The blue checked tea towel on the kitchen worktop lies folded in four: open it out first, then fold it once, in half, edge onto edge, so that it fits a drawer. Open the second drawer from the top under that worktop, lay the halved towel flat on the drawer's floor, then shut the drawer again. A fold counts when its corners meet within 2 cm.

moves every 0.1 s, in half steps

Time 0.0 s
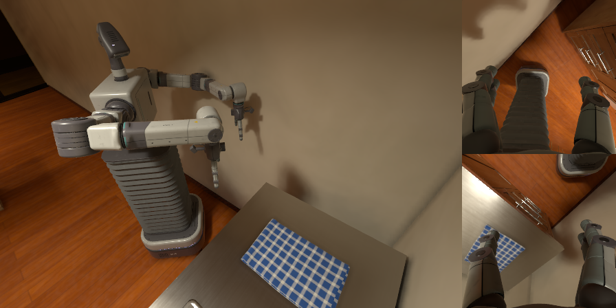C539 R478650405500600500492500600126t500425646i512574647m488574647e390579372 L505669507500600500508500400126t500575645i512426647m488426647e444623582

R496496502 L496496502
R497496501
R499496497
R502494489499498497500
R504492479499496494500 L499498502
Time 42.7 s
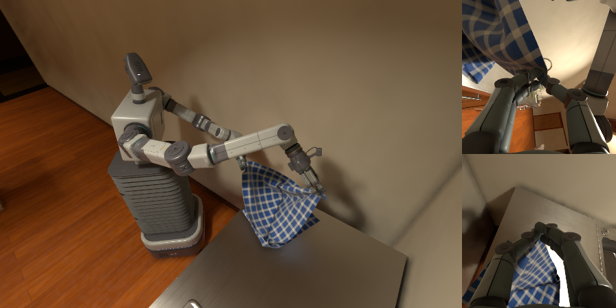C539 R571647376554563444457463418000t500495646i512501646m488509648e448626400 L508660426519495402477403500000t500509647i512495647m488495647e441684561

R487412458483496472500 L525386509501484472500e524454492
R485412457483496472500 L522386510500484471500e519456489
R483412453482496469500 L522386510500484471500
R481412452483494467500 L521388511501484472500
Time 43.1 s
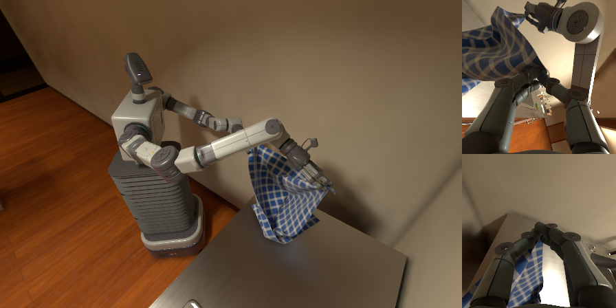C539 R569629366567543439452462421000t500495646i512501646m488509648e439624391 L514638427529491405459409496000t500509647i512495647m488495647e445676559

R476414449484492466500 L520392510501484472500
R474414445485492464500 L520388513501484472500e513452477
R472414444485490464500 L520388513501484472500e513446480
R473414442485490464500 L519386515503484471500
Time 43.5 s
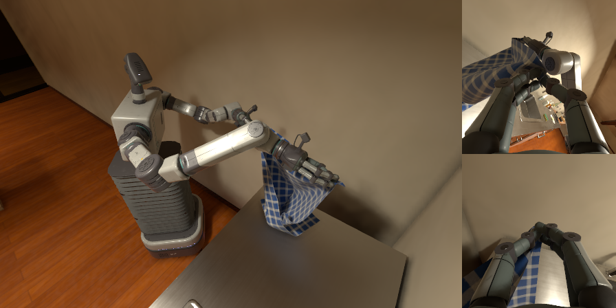C539 R565612354578518440448467421000t500495646i512501646m488509648e429625381 L519615429537487408442419489000t500509647i512495647m488495647e447667554

R471416443485490464500 L516392515503484471500
R472416441485490464500 L516390515501484472500
R472416441486488462500 L519390515501482472500e505436477
R472416441486488462500 L519388515501482472500
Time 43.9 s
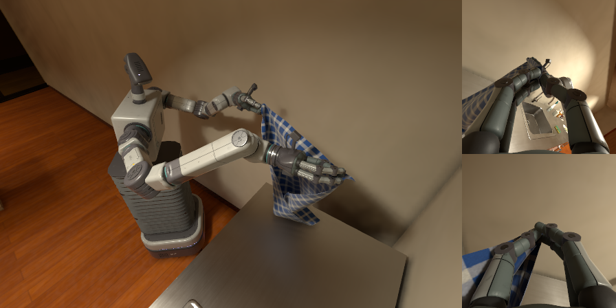C539 R560595341584492446446473420000t500495646i512501646m488509648e421628376 L524593432544480412429433480000t500509646i512495647m488495647e449656550

R478438457489492473500 L513418513500488478500
R487466480494498487500 L503458507
L500488507499498497500
hold
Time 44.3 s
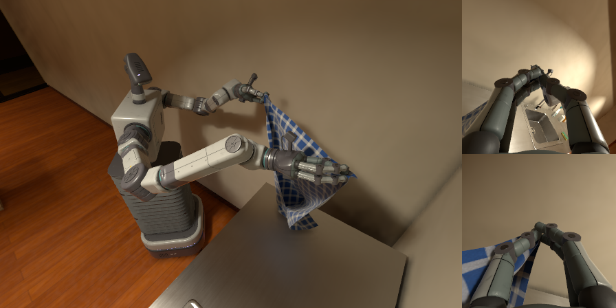C539 R558589337584482448445475420000t500495646i512501646m488509648e418628374 L525585433546477414425438477000t500509646i512495647m488496647e449649548

hold
R496496502 L494498501
hold
hold
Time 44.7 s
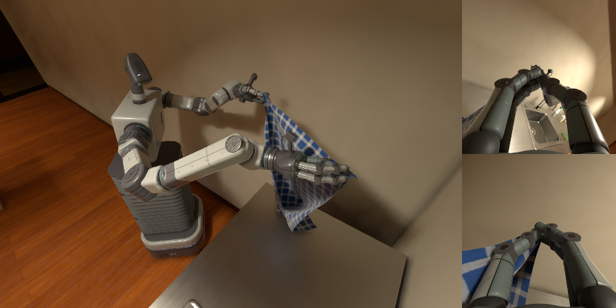C539 R558589337584482448445475420000t500495646i512501646m488509648e418628374 L525585432546477414425438477000t500509646i512495647m488496647e449650548

hold
hold
hold
R495488504 L493490503e494494491
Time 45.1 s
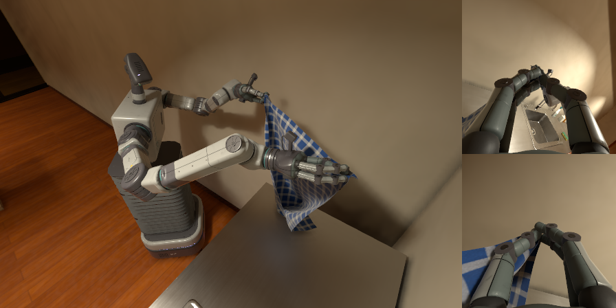C539 R558589337584482448445475420000t500495646i512501646m488509648e418628374 L525585433546477414425438477000t500509646i512495647m488496647e449650548

R492476502e508494505 L491478503e485490478
R490458501e509484508 L489462502499500497500e479472474
R490450501498500499500e510472511 L487452501e478450483
R493442503e510458514 L491444503e481434492
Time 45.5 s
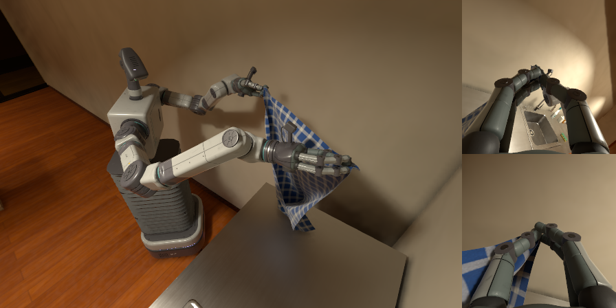C539 R557581337584482448445475420000t500495646i512501646m488509648e419625375 L524577432545477414425439477000t500509646i512495647m488496647e446645545

R497436505e513454516 L494438506e483424493
R499440504e513452516 L497442505e484426495
R499450504e510456514 L498450503e484432495
R499452502e508454513 L501454503e484434495
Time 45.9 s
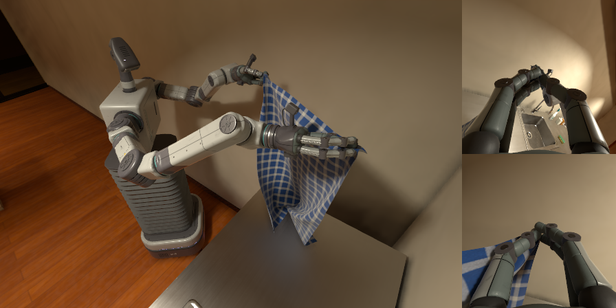C539 R557569337584482448445475420000t500495646i512501646m488509648e420616377 L524566433546477414425438477000t500509646i512495647m488496647e442631544

R499452502e508454513 L498454503e486434496
R496450502e508454513 L495452504e488434497
R497452505e508454513 L497454505e488436497
R498452503e508454513 L497454505e489436495
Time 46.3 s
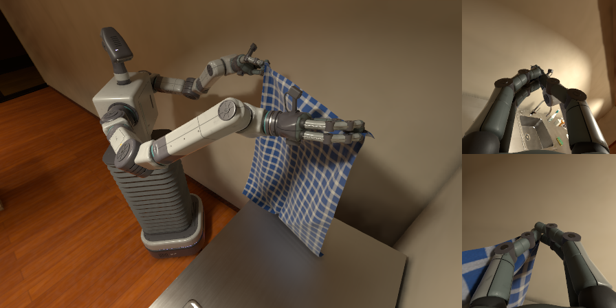C539 R557560337584482448445475420000t500495646i512501646m488509648e420606379 L524557432546477414425438477000t500509646i512495647m488496647e440619544

R499454502e508454513 L497454505e489436495
R499454504e510454514 L498454503e489434495
R499454504e510454514 L498454503e489434495
R498460503e508458510 L497460505e491442496
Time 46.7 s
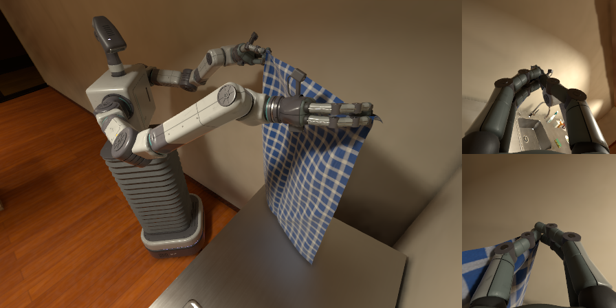C539 R558551337584482448445475420000t500495646i512501646m488509648e421597381 L525548432546477414425438477000t500509646i512495647m488496647e438607544

R498470503e506468509 L495470504e492454497
R499484504e509484508 L495484504502500501500
Re509498508
hold
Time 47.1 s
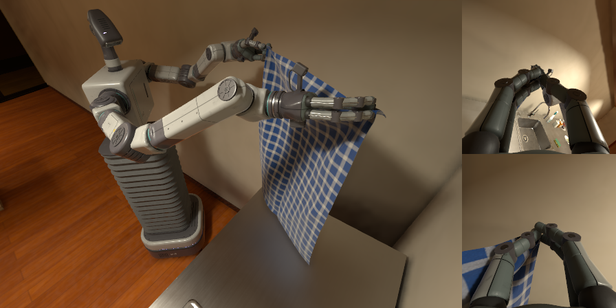C539 R558549337584482448445475420000t500495646i512501646m488509648e421593381 L525546433546478414425438476000t500509646i512495647m488496647e437602544

R496492502500500500500
hold
hold
hold
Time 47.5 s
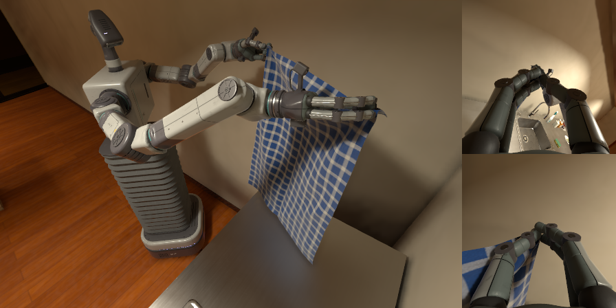C539 R558549337584482448445475420000t500495646i512501646m488509648e421593381 L526545433546478414425438476000t500509646i512495647m488496647e437602544

L492496505
hold
hold
hold
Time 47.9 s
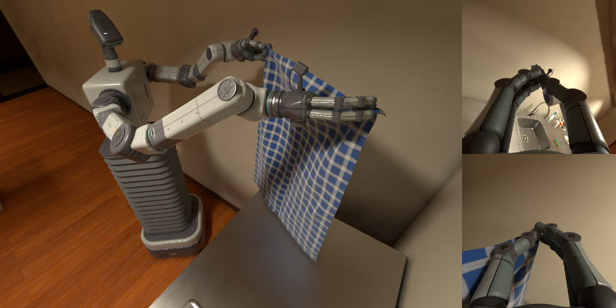C539 R558549337584482448445475420000t500495646i512501646m488509648e421593381 L526545432546478414425438476000t500509646i512495647m488496647e437602544

hold
hold
hold
hold
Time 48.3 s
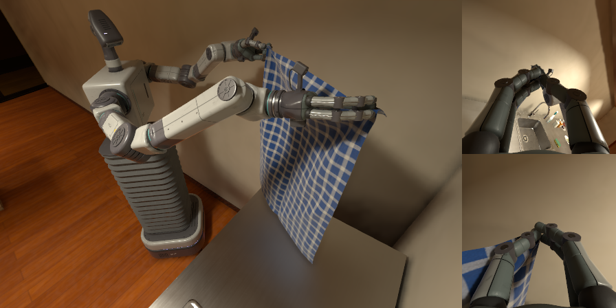C539 R558549337584482448445475420000t500495646i512501646m488509648e421593381 L525545433546478414425438476000t500509646i512495647m488496647e437602544

hold
hold
hold
hold
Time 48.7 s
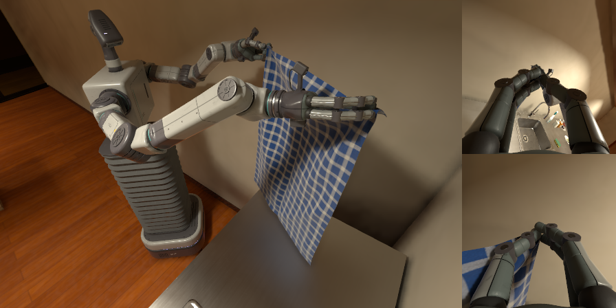C539 R558549337584482448445475420000t500495646i512501646m488509648e421593381 L526545433546478414425438476000t500509646i512495647m488496647e437602544

hold
hold
hold
hold
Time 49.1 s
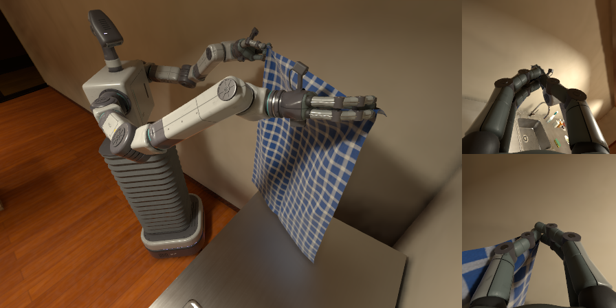C539 R558549337584482448445475420000t500495646i512501646m488509648e421593381 L526545433546478414425438476000t500509646i512495647m488496647e437602544

hold
hold
hold
hold
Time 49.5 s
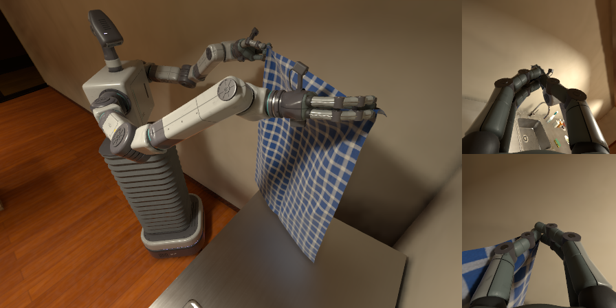C539 R558549337584482448445475420000t500495646i512501646m488509648e421593381 L526545433546478414425438476000t500509646i512495647m488496647e437602544

hold
hold
hold
hold
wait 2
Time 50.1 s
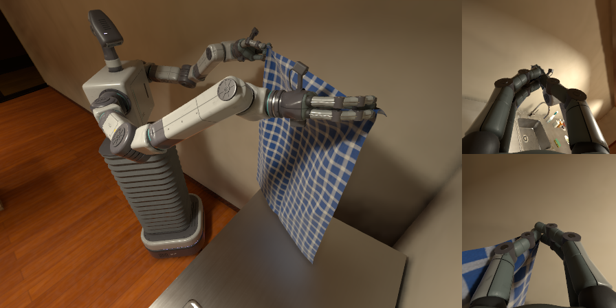C539 R558549337584482448445475420000t500495646i512501646m488509648e421593381 L526545433546478414425438476000t500509646i512495647m488496647e437602544

hold
hold
hold
hold
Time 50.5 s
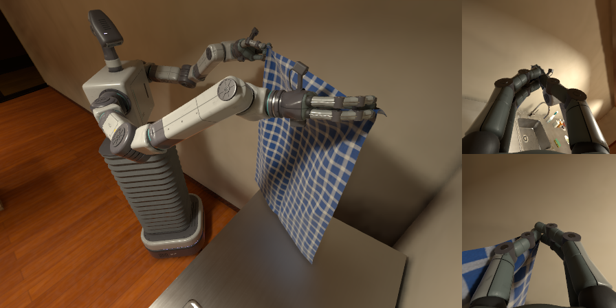C539 R558549337584482448445475420000t500495646i512501646m488509648e421593381 L526545433546478414425438476000t500509646i512495647m488496647e437602544

hold
hold
hold
hold
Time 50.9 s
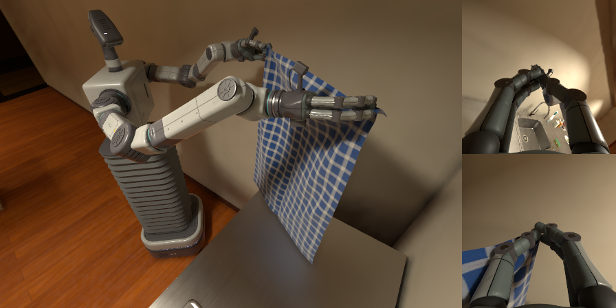C539 R558549337584482448445475420000t500495646i512501646m488509648e421593381 L526545433546478414425438476000t500509646i512495647m488496647e437602544

hold
R508494520500496500500 L497502505497500505500
R524492537498494499500 L500506507495502508500e500496500
R533490545499492497500 L502510508493502510500
R533490548499492497500 L502510511495502511500e503494507
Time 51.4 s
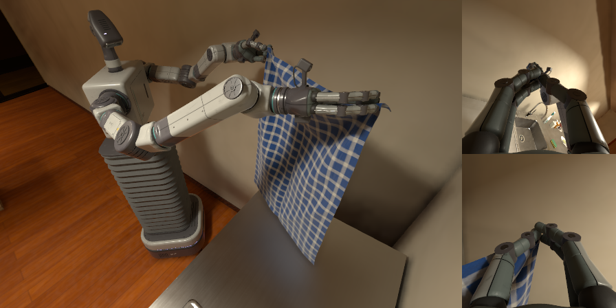C539 R563548342585482451448475418000t500495646i512501646m488509648e424592384 L526547433546477414428434479000t500509646i512495647m488496647e437602545

R530488546499492497500 L501510510495502511500e501496506
R528490545498492499500 L499508509496500509500e504492505
R526490541498494499500 L498508506496500509500e501494503
R522492536499494497500 L497506505497502508500e499494502
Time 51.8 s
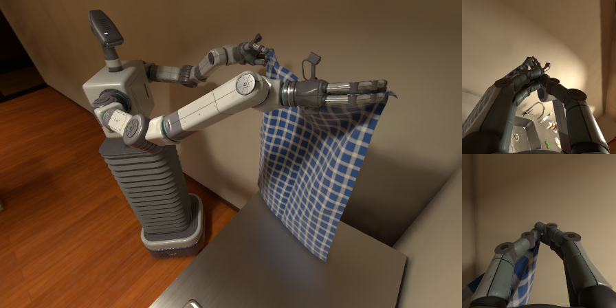C539 R570547350588481456452475416000t500495646i512501646m488509648e429590389 L528549434547478415433428481000t500509646i512495647m488496647e438603547

R518492531499494497500 L498506506496502507500
R512492525 L498504506497500505500
R503494517498498499500
hold
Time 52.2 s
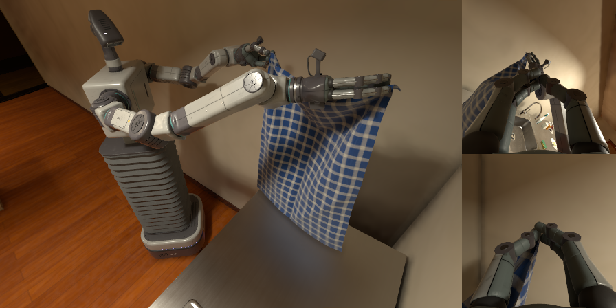C539 R574546355589479459454475415000t500495646i512501646m488509648e432589392 L529551434548479415436425483000t500509646i512495647m488496647e438603546

hold
R493496503
hold
hold
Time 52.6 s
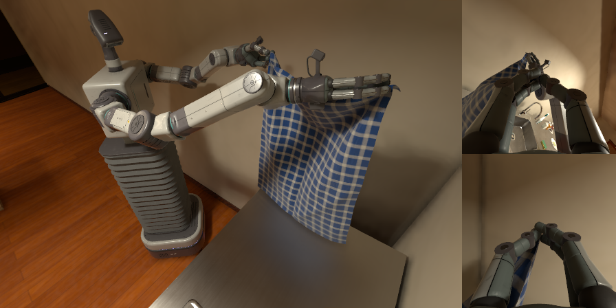C539 R574546355589479459454475415000t500495646i512501646m488509648e432589392 L529551434548479415436425483000t500509646i512495647m488496647e438603546

L491498506
R494496506 L490498508
hold
hold
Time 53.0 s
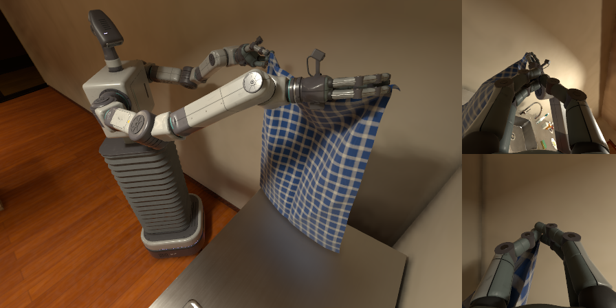C539 R574546355589479459455475415000t500495646i512501646m488509648e432589392 L528551435548479415436425483000t500509646i512495647m488496647e438604547

hold
hold
hold
hold
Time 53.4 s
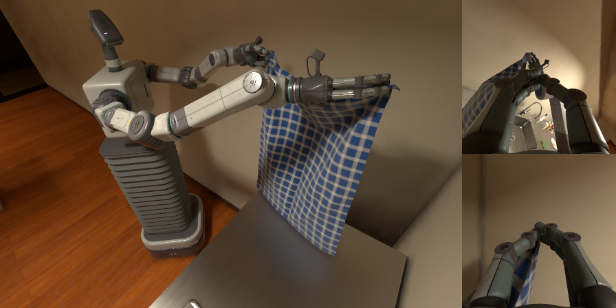C539 R574546355589479459454475415000t500495646i512501646m488509648e432589392 L528551435548479415436425483000t500509646i512495647m488496647e438604547

hold
hold
hold
hold
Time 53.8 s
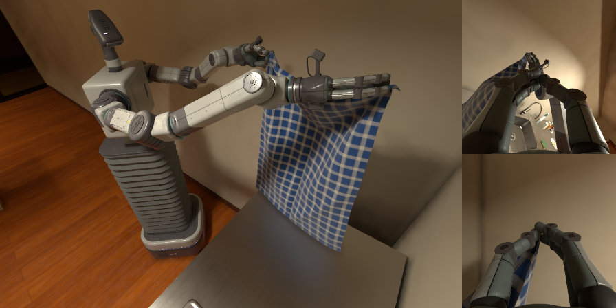C539 R574546355589479459454475415000t500495646i512501646m488509648e432589392 L528551435548479415436425483000t500509646i512495647m488496647e438604547

hold
hold
hold
hold
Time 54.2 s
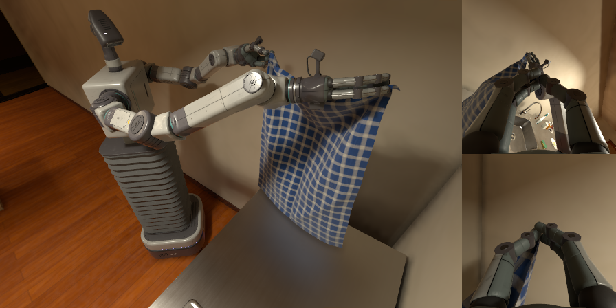C539 R574546355589479459454475415000t500495646i512501646m488509648e432589392 L528551435548479415436425483000t500509646i512495647m488496647e438604547

hold
hold
hold
hold
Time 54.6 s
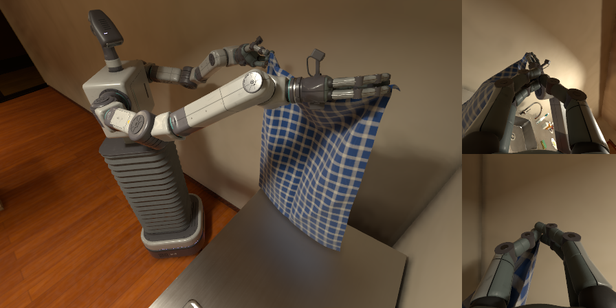C539 R574546355589479459454475415000t500495646i512501646m488509648e432589392 L528551435548479415436425483000t500509646i512495647m488496647e438604547

hold
hold
hold
hold
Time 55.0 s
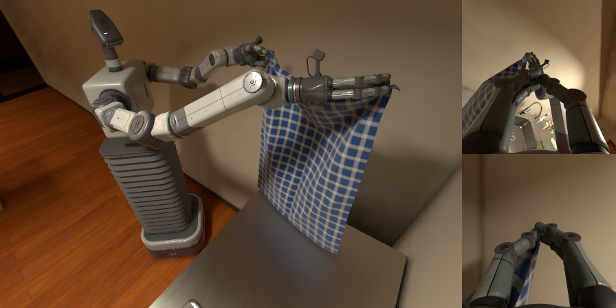C539 R574546355589479459454475415000t500495646i512501646m488509648e432589392 L528551435548479415436425483000t500509646i512495647m488496647e438604547

hold
hold
hold
hold
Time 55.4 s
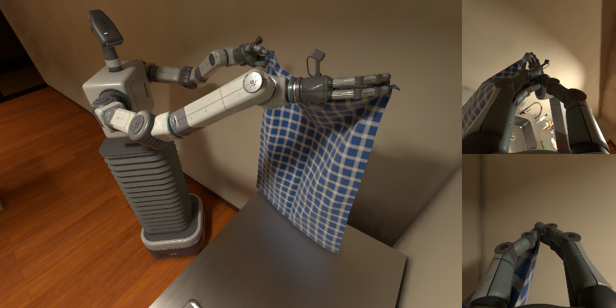C539 R574546355589479459454475415000t500495646i512501646m488509648e432589392 L528551435548479415436425483000t500509646i512495647m488496647e438604547

hold
hold
hold
hold
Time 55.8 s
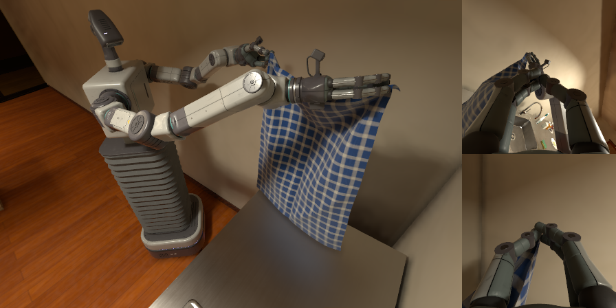C539 R574546355589479459454475415000t500495646i512501646m488509648e432589392 L528551435548479415436425483000t500509646i512495647m488496647e438604547

hold
hold
hold
hold
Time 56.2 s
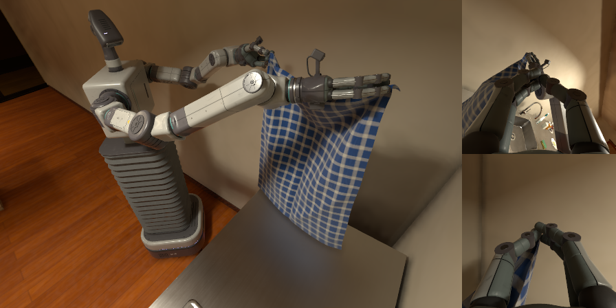C539 R574546355589479459454475415000t500495646i512501646m488509648e432589392 L528551435548479415436425483000t500509646i512495647m488496647e438604547

hold
hold
hold
hold
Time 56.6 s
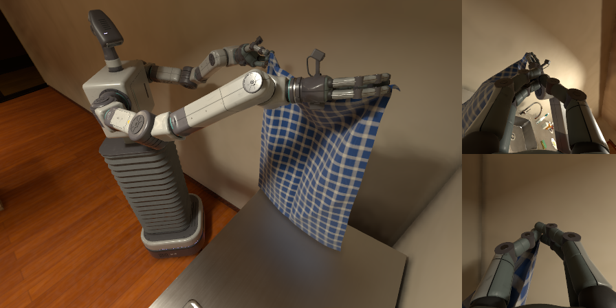C539 R574546355589479459454475415000t500495646i512501646m488509648e432589392 L528551435548479415436425483000t500509646i512495647m488496647e438604547

hold
hold
hold
hold
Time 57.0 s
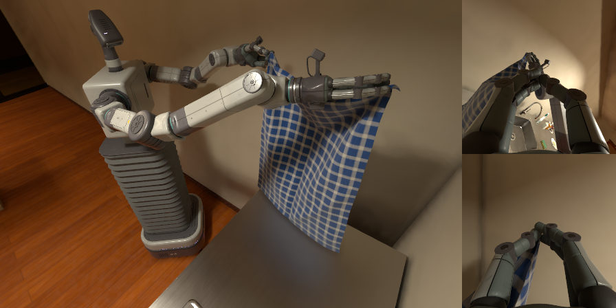C539 R574546355589479459454475415000t500495646i512501646m488509648e432589392 L528551435548479415436425483000t500509646i512495647m488496647e438604547

hold
hold
hold
hold
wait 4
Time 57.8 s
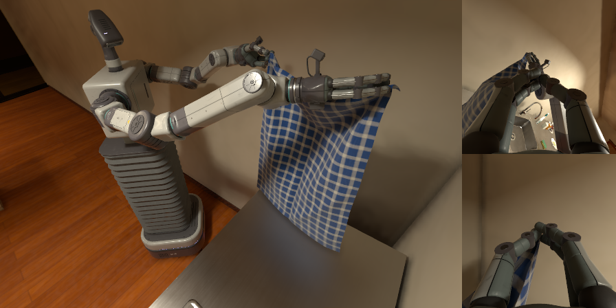C539 R574546355589479459454475415000t500495646i512501646m488509648e432589392 L528551435548479415436425483000t500509646i512495647m488496647e438604547

hold
hold
hold
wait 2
R478510476501504503500 L469506482501506503500
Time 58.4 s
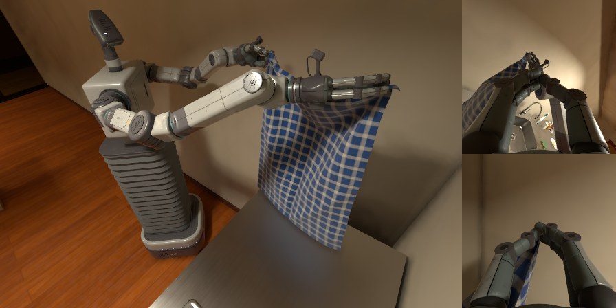C539 R574546355589479459454475415000t500495646i512501646m488509648e432589392 L528551435547479415436425483000t500509646i512495647m488496647e438604547

R462526449502506504500 L444516461499512504500e497506498
R451540432502508504500 L430528450498514506500e500510500
R451546437502508504500 L431538455500514507500
R453550448503508507500 L436548463502514508500
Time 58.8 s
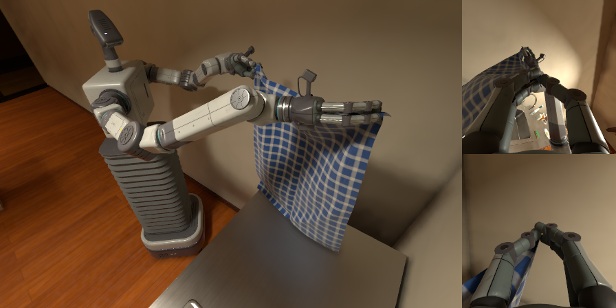C539 R565556341587483453450475417000t500495646i512501646m488509648e425594384 L515558424540481410438422489000t500509646i512495647m488496647e438608546

R455554456503508509500 L440552471503516507500
R458558463501508510500 L444556476503516507500
R458560463501508510500 L446558477503514509500
R456562462501508510500 L443562474503514509500
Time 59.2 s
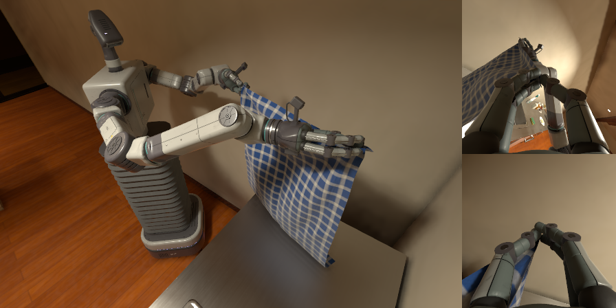C539 R557569332585490448448472420000t500495646i512501646m488509648e416599377 L505571418532485406442419493000t500509646i512495647m488496647e436616547

R453562459502508511500 L442560472503514507500e496522502
R451564461502508511500 L443564474503514507500e497522505
R451562465502508508500 L445560478505514508500e497520505
R450562470502508508500 L442562479505514508500e493522503
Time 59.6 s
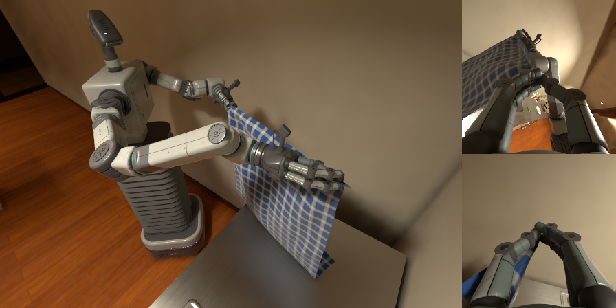C539 R547583324582496443445469422000t500495646i512501646m488509648e407602372 L494584412523489403446416497000t500507646i512499646m488496647e435623548

R448562470503508509500 L442562479504512505500e493522500
R445558474505508508500 L441558481502512504500
R443562474505508508500 L442560483502512504500
R443560477505508508500 L442560483502512504500
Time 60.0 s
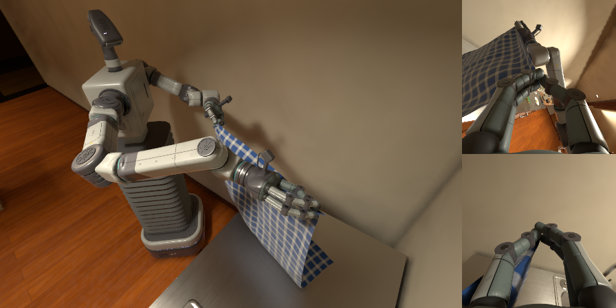C539 R536596318579502439443469424000t500495646i512501646m488509648e397602368 L483597408515491402449414500000t500507646i512500645m488496647e433629549

R442560476506508509500 L440562482504512505500
R442562476505508510500 L440562482505512503500e494516498
R443558477503506509500 L442558483503512502500e496510499
R445558478505506508500 L444556483502512504500e497508498
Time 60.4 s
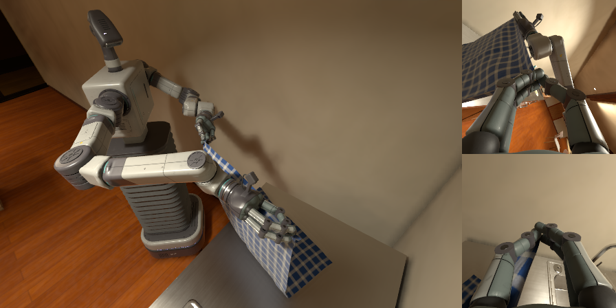C539 R525610312576509435441467426000t500495646i512501646m488509648e387601365 L471611403507494400451413502000t500507646i512500645m488496647e432634550

R448552480503506507500 L448552485502510504500e496506495
R459542485503506507500 L456542488503508502500e496504495
R469530489 L465530491502506501500e497500493
R482516495502502504500 L478514497502504501500
